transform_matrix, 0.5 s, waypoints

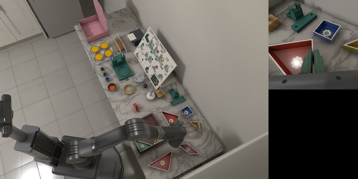R 677 338 76, 12 78 -61, 98 -19 -5, 4. Base. Camera 471 -193 1549, -9 45 -89, 99 14 -2
matrix: 0.151 0.982 0.117 0.677 0.596 -0.185 0.782 0.338 0.789 -0.048 -0.613 0.076; gripper: 0.004
base: 0.000 0.000 0.000

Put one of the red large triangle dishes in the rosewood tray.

matrix: 0.590 0.703 0.397 0.602 0.411 -0.685 0.601 0.314 0.695 -0.191 -0.693 0.092; gripper: 0.000
